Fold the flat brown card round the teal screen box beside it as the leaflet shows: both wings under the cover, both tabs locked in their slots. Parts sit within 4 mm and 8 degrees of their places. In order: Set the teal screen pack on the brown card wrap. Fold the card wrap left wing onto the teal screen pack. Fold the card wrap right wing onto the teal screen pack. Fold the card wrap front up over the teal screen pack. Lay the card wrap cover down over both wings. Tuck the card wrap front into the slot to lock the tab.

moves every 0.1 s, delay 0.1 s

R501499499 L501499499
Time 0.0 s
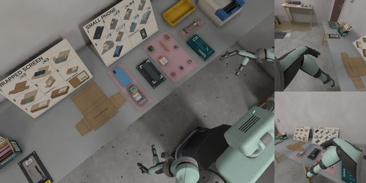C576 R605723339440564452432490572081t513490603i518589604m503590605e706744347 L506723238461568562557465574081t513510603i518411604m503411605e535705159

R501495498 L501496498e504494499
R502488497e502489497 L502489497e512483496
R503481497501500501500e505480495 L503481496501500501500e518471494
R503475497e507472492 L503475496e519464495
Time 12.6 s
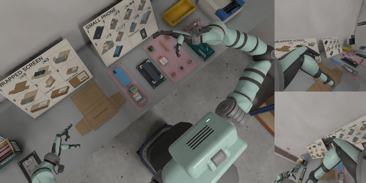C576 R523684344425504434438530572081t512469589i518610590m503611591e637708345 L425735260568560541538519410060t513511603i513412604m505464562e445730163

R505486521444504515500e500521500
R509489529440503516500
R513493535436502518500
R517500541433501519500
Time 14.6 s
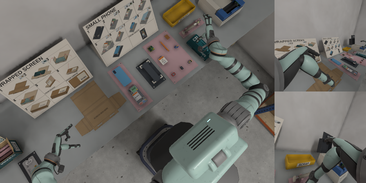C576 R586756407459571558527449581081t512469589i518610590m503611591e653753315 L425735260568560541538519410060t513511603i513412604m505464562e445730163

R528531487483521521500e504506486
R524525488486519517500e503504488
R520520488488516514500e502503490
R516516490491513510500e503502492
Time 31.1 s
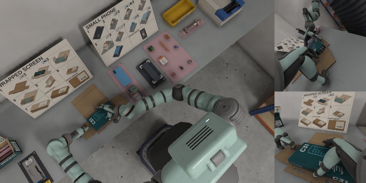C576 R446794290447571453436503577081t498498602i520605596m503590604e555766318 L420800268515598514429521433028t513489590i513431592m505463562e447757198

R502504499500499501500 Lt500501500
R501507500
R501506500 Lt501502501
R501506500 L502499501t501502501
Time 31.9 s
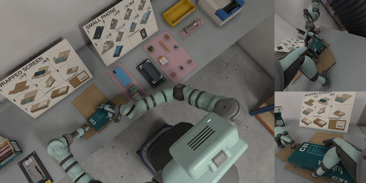C576 R447795290448571452434503575081t500498603i520605596m505590604e555766318 L421799268515598514429520433031t513491591i513431592m505463562e448757198

hold
Lt500498500
hold
L503499502t500497499
L503493502
L504485504
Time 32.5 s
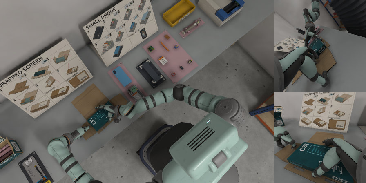C576 R447795290448571452435503576081t500498603i520605596m505590604e555766318 L421799268515598514429520433032t513492591i513431592m505463562e448757199

L506481506500501500500t500496499
L509481508
L512483510t499495498
L514485512501500499500
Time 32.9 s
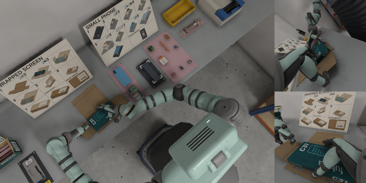C576 R447795290448571452435503576081t500497603i520605596m504590604e555766318 L422792270514598513428520433033t514493592i513431592m505463562e446755197

L515489513t498495498
L513493512
L508497507
Lt499500500
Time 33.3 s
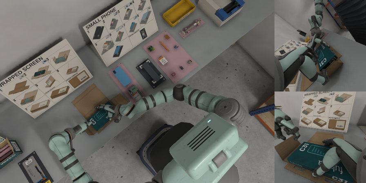C576 R447795290448571452435503576081t501498603i520605596m505590604e555766318 L428787275514598514428520433027t513487590i513431592m505463562e446754198

Lt501503501
hold
hold
hold
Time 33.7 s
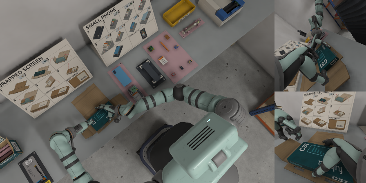C576 R447795290448571452435503576081t501497603i520605596m505590604e555766318 L428787275515598514428521433029t513489590i513431592m505463562e446755198

L500499500
L499499500
hold
hold
L496495496t500502501i500498501
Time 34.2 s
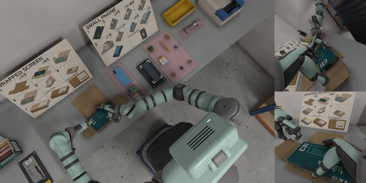C576 R447795290448571452435503576081t501497603i520605596m505590604e555766318 L428787275515598514428521433029t513490591i513431592m505463562e446755198

L491492492t500508507i500492508
R500506498 L486497489501500498500t500511512i500487514
L483504489503500496500t499516511i500484510
L484507496506500493500t500514506i501489504
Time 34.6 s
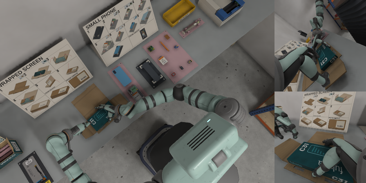C576 R447795290448571452435503576081t501497603i520605596m505590604e555766318 L424786272516598515429522434040t513496597i512422601m505463562e445753197

L489509502508500491500i501495499
L495512503508500492500
L500513502506500495500t500501500
L503508503504500496500t500501500
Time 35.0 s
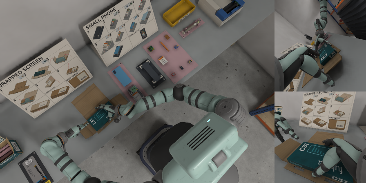C576 R447796290448571452434503575081t501497603i520605596m505590604e555766318 L419790272528593525432538437059t513510603i513414605m505463562e445753203

L506502505503500497500
L507495507502497498500
L507492508501494498500
L508492510501490499500
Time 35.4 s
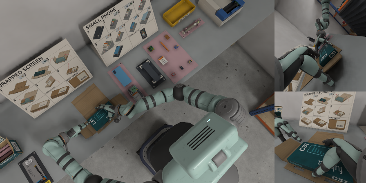C576 R447796290448571452434503575081t501497603i520605596m505590604e555766318 L422791274532590531435544438059t513510603i513415605m505463562e447755204

L509494513500487500500
L510497514499486500500
L509498515499485501500
L508495514499484501500t500498501
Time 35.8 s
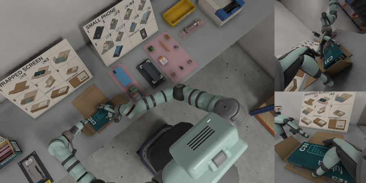C576 R447796290448571452434503575081t501497603i520605596m505590604e555766318 L425789280526590535448544427060t513512603i513415605m505463562e450760198

L506491513498484500500
L506489513497484499500
L507488514497484498500
L509491516498485498500
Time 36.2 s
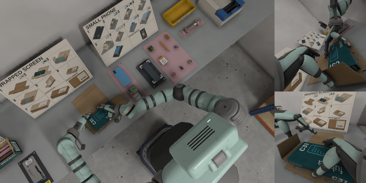C576 R447796290448571452434503575081t501497603i520605596m505590604e555766318 L427786286517591537467541415061t512513602i513415605m505463562e453764194

L510495518498485497500t501495502
L509500517497485496500t502494502
L508504516496485496500
L505506513496485495500t502495502e506507508
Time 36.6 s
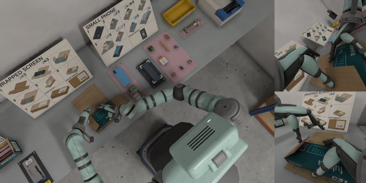C576 R447796290448571452434503575081t501497603i520605596m505590604e555766318 L431784293512592536490537408060t512512603i513415605m505463562e455765194

L502507509496487494500
L501507505497491496500
L500505503498494497500
L500504501
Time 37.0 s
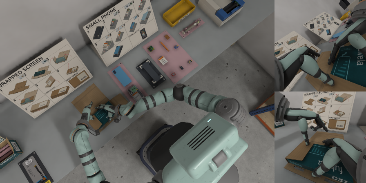C576 R447796290448571452434503575081t501497603i520605596m505590604e555766318 L432787298513594533510532406057t513509604i513415605m505463562e456767196

L500504500t502499501
L499506499
L499507499t503500500
hold
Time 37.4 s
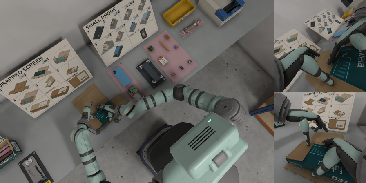C576 R447796290448571452434503575081t501498603i520605596m505591604e555766318 L432788298513594532513530406057t513508604i513415605m505463562e456767197

Lt502501500
Lt502502500
hold
hold
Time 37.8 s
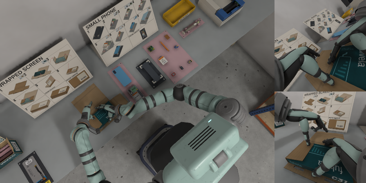C576 R447796290448571452434503575081t501498603i520605596m505591604e555766318 L432788298513594531513529405057t513509604i513415605m505463562e456767197

Lt501502499
Lt501503499
hold
hold
Lt501503499
hold
Lt501504499
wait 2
R500502499t497512501m498487502
R500499499t499505501m499495501 Lt502504498
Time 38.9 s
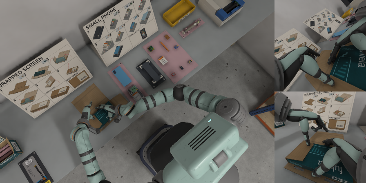C576 R447796290448571452434503575081t501498603i520605596m505591604e555766318 L432788298513594531513529405058t513509604i513414605m505463562e456767197

R499497499t500499500m500500499 Lt501505498
R500496499t501499500i500501499m500501499
R500493499t501499500i500502498m501501499 Lt501505498
R501488500t501498500i500503497m501502499
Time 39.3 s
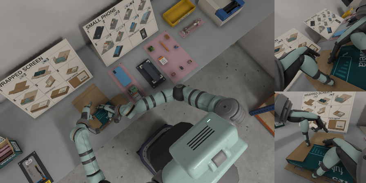C576 R447794290448571452435503576081t501496603i520605596m505593603e555766318 L432788298513594531513529405058t514510603i513414605m505463562e456767197

R505481503501499500500t501495499i500506495m500504497e501493511 Lt501505498
R508478508502496500500t505487496i499505495m499511493
R511482513506488500500t506485495i499504496m499511493 Lt500505497
R513487515511480501500t508488495i499500499m499507496
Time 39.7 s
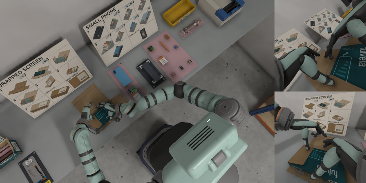C576 R449787292450572452431501572081t504487601i519607595m505600598e557761326 L432788298513594531513529405058t514509603i513414605m505463562e456767197

R513492515513477501500t506494497i499497501m499501500 Lt502505498
R513494514514476500500t504498499i499497501m499497502 Lt498504498
R513495514514475500500t503499500i500499500m500496503 Lt503504498
R513496513513475500500i500501499e500454527 Lt503503498
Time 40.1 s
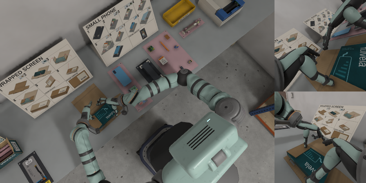C576 R454784298464580453413489548081t510479597i518602598m504603597e559751337 L432788298513594531513529405059t513510602i513413605m505463562e456767197

R513496514514475500500t502500500i500502498m500499501 Lt502503499
R513495515514475500500i500502498 Lt504502500
R512495515513476500500i500502498e495460510 Lt503500501
R512495514513477500500i500503498
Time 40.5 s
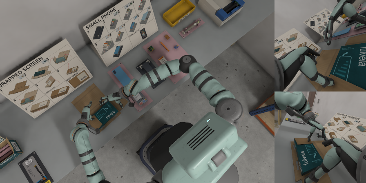C576 R461783304480590460402482508081t513479597i518600599m504601599e559731347 L432788298513594531513529405059t514510601i513413605m505463562e456767197

R511495511512479501500i500503497 Lt502498500
R510496509510482501500i500503497 Lt500498500
R508498507508486500500 Lt503498500
R506498505506490500500 Lt502498501
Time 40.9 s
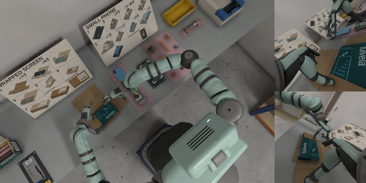C576 R466782310490595472405482474081t513479597i518599599m504601599e560726348 L432788298513594531513529405058t514508602i513413605m505463562e456767197

R503499502503494500500 Lt502498501
Lt499498501
Lt503498501
hold
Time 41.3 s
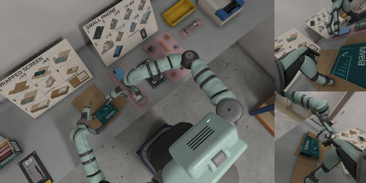C576 R467781312492597477408484464081t513479597i517599599m504601599e560727348 L432788298513594531513529405057t514508602i513413604m505463562e456767197

Lt502498500
Lt503499500
R500500501 Lt502499500
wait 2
R500499500
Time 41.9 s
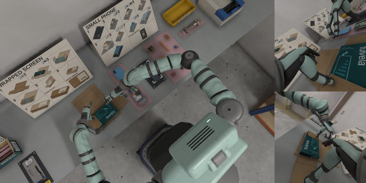C576 R467782312492597477408484464081t513479597i517599599m504601599e560727348 L432788298513594531513529405057t515508602i513413604m505463562e456767197

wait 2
Ri500502498m500499500 Lt501498500
Rt500502502i499499500m500486502 Lt503499500
Rt500506504i497495503m500455494 Lt502498500
Rt501509505i496492503m501442476 Lt502498501
Rt500509504i496493503m502453464
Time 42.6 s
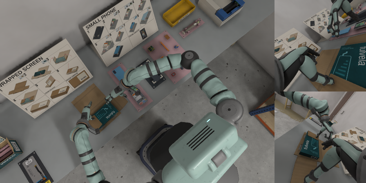C576 R467782312492597477408484464081t513483601i515594602m503559594e560727348 L432788298513594531513529405057t515508602i513413604m505463562e456767197

Ri498495502m502478473 Lt501499501
Rm501494487 Lt499498500
Rm500498494 Lt503499500
Rm500499495 Lt503498500
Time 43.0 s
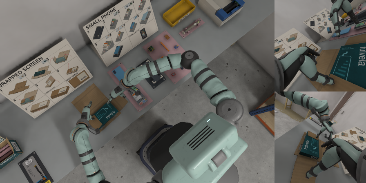C576 R467782312492597477408484464061t513489603i513589604m505537566e560727348 L432788298513594531513529405057t514508602i513413604m505463562e456767197

Lt502498501
Lt501498501
Lt499498501
Lt503499500
Lt503499500
Lt502499500
hold
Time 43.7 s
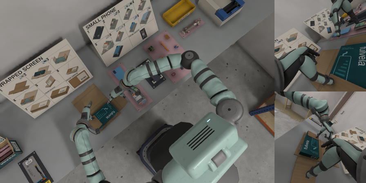C576 R467782312492597477408484464061t513489603i513589604m505536562e560727348 L432788298513594531513529405057t515508602i513413604m505463562e456767197

Lt501498501
Lt499498500
Lt503499500
Lt502499500
hold
Rt500502501 Lt501498501
R502502501501498501500t500509500i500494502 L502506500t499498501
R504507502502495502500t500514496i500489498 L502508500t503499501
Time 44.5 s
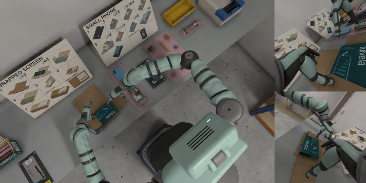C576 R467782312492597477408484463060t513490603i513589604m505536562e560727348 L432788298513594531513529405057t514508602i513413604m505463562e456767197

R506511504504491503500t500515490i500488495 L502509500t502499500
R507515506505488505500t500512487i500489488 L502510500t502499500
R507517506505487506500t500506494i500493492
R507517506505487505500t500506499i500492498m500500499 L502510500t501499501
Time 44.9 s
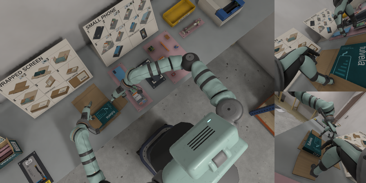C576 R469787314490598481415481452036t513507596i513574600m505536562e562733348 L432788298513594530513529405057t515507602i513413604m505463562e456767197

R506516505504488505500t500500499i500500498m500501500 Lt499499501
R505514504504490504500t500502499i500499499 Lt502499501
R504512503503494502500t500509499i501490497m500500499
R502511502501497501500t501519496i503480493m500500497 Lt502499500
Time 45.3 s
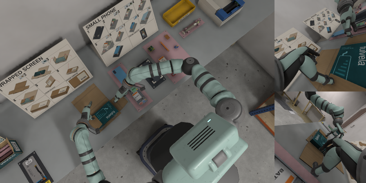C576 R472794316485598485426479436031t513510593i513570595m505537562e564741345 L432788298513595530513528405057t514507602i513413604m505463562e456767197

R500510500t500499498i500502499m500499500 Lt501499500
R499508500t500493498i499508498 L502510500t499499500
R499505499501500500500t499488499i498512500m500500502 Lt502499500
R498502498t499493500
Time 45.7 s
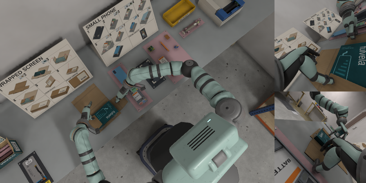C576 R472799317485598485429479433021t513517591i514564593m505536561e564744344 L432788298513595530513528405057t515507602i513413604m505463562e455766197

R497502497500500500500t500494500 Lt502499501
R497502498t501494500i500501500 Lt501500500
R497502499 Lt500499501
R498503499 Lt499499500
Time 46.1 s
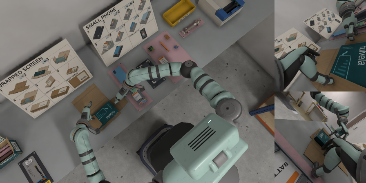C576 R471799316485598486429480433030t512510591i513568591m505537562e562744343 L432788298513595530513528405056t515507602i513413604m505463562e456766197

Lt502499501
hold
Lt502499501
R499500499 Lt501499500
R498492498t500499500 Lt499499500
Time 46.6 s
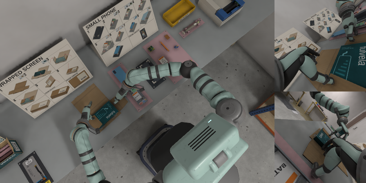C576 R471799315485598487429480433031t513509591i513569591m505537562e562744343 L432788298513595530513528405057t515507602i513413604m505463562e456766197

R496484496 Lt502499500
R495481495t500501500e496487504
R493482493t500502500
R491484492 Lt501499500
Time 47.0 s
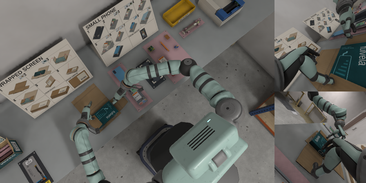C576 R469792314485598486429479433032t513509591i513569591m505537562e561740344 L432788298513595530513528405057t515507602i513413604m505463562e455767197

R490486490 Lt500499500
R489489490 Lt498499500
R491492492 Lt502499501
R496496496 Lt502499500
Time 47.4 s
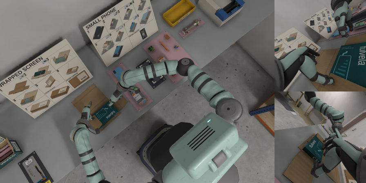C576 R464787309485598486429479433030t513510591i513569591m505537562e556736343 L432788298513595530513528405056t515507602i513413604m505463562e455767197

Lt501499501
hold
Lt498498501
Lt499498501
hold
Lt502499500
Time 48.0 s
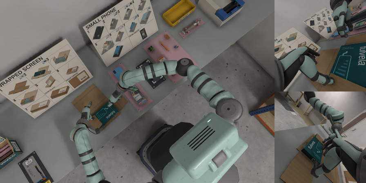C576 R464786309485598486429479433030t513510591i513569591m505537562e556736343 L432788298513595530513528405056t515507603i513413604m505463562e455766197

Lt501499500
Lt502499500
Lt501499500
Lt502499500
Lt501499501
Lt501498501
Lt501499500
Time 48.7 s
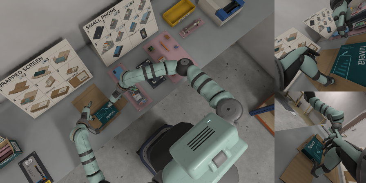C576 R464786309485598486429479433030t513510591i513569591m505537562e556736343 L431788298513595530513528405057t516508602i513413604m505463562e455766197

hold
Lt501499500
hold
hold
Lt500499501
hold
hold
Lt499498500
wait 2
R508503508
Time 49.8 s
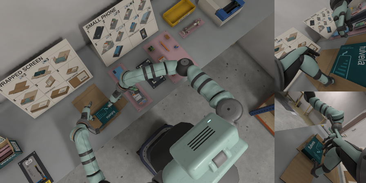C576 R464786309485598486429479433030t513510591i513569591m505537562e556736343 L432788298513595530513528405057t516507602i513413604m505463562e455766197

R517507516 Lt499498501
R520513519 Lt498499501
R519519518
R512521511 Lt498498500
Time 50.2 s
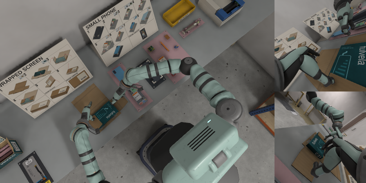C576 R471791315484598486429479433030t513510591i513569591m505537562e564740346 L432788298513595530514528405057t516508602i513413604m505463562e455767197

R504519504 Lt498498500
R500514500 Lt498498500
R498510500
R497505499
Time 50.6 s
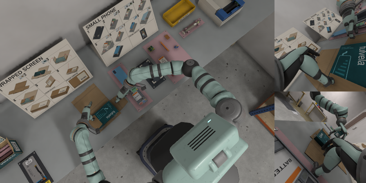C576 R473798317485598486429479433030t513510591i513569591m505537562e564744344 L432788298513595530514528405057t515508602i513413604m505463562e456767197

R497503497t499499500 Lt497498500
R496503497
R496503497 Lt497498501
Lt497498501
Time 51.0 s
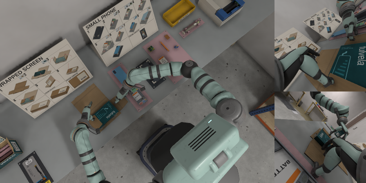C576 R472799316485598486429480433030t512510591i513569591m505537562e563744343 L432788298513595530514528405057t515508602i513413604m505463562e456767197

hold
Rt501500500
hold
Lt497498500
R497502498e498499499 Lt496498500
R496502497t501501500
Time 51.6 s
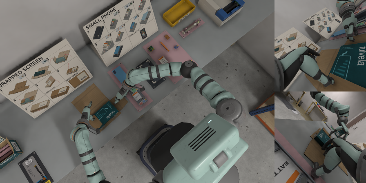C576 R471799316485598487429480433031t512510591i513569591m505537562e562744343 L432788298513595530514528405057t515507602i513413604m505463562e456767197

hold
R498502497
hold
Rt500503499
hold
R503499502t499504499 Lt496497500
